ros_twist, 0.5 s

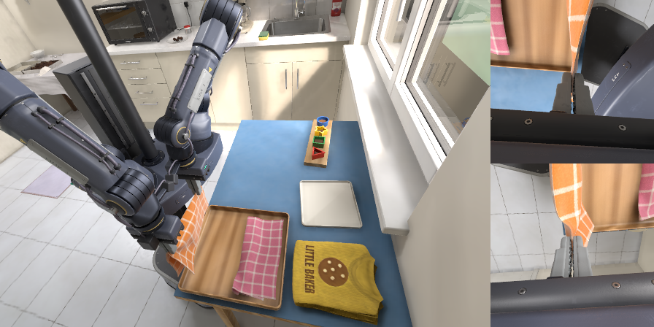R 310 -255 174, 0 0 -100, 95 30 0, 3. L 254 -73 174, 0 0 -100, -95 -30 0, 3. Base. Camera 679 -377 716, -43 59 -68, 86 49 -12

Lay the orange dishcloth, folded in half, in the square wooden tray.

right_twist: {linear: {x: 0.042, y: 0.008, z: -0.107}, angular: {x: -0.06, y: 0.18, z: 0.00}}
right_gripper: {position: 0.006}
left_twist: {linear: {x: 0.041, y: 0.015, z: -0.108}, angular: {x: -0.05, y: 0.18, z: 0.00}}
left_gripper: {position: 0.005}
cmd_vel: {linear: {x: 0.000, y: 0.000}, angular: {z: 0.000}}
